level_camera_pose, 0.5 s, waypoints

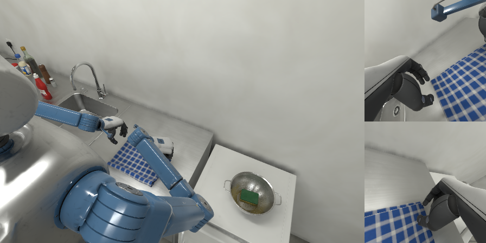R -80 1026 706, 0 100 2, 94 0 35, 20, tips 21 36 177, 22 93 178, 9 62 106, -15 57 94, -31 55 85. L -353 976 790, 1 100 2, -44 2 -90, 45, tips 22 -34 176, 34 -99 178, 9 -100 178, -14 -57 94, -30 -55 85. Camera 1149, 2 72 69, 100 -3 0
R480757426500600502594500535020t500500500i500500500m500500500r500500500l500500500 L412744448501600502456502410045t500500500i500500500m500500500r500500500l500500500

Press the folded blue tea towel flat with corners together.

R479757427501600501595499532004t500511499i500490499m500500499r500500501l501500500 L411744448502600502456503410045t500501500m500499500l501500499
